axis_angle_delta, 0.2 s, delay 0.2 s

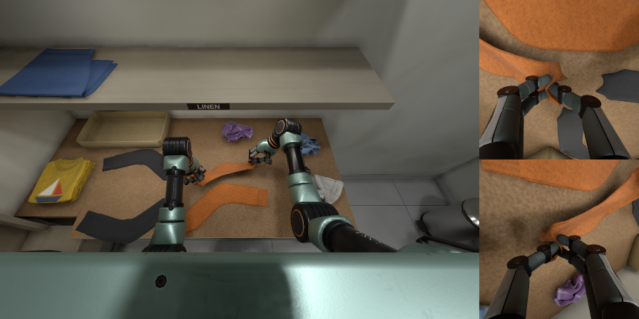R 546 -62 873, 0 46 -89, 5 89 46, 0, tips 0 -9 145, 12 4 146, -12 3 146. L 447 190 876, 0 0 -100, -72 69 0, 0, tips 0 -7 141, 12 -19 145, -12 -20 145. Base. Head 0 58. Camera 123 0 1563, 53 0 -85, 0 -100 0

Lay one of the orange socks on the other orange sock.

right position: -3.3 2.0 1.7; rotation: 0.98 -0.11 0.14 9.3; thumb: 0.0 2.4 -1.4; index: 0.0 -2.0 -1.0; middle: 0.0 -1.8 -1.0
left position: -2.7 1.3 1.5; rotation: 0.10 0.98 0.16 0.1; thumb: 0.0 -1.4 -1.0; index: 0.0 1.7 -0.6; middle: 0.0 1.4 -0.5
base: 0.0 0.0 0.0
head: -0.1 0.0
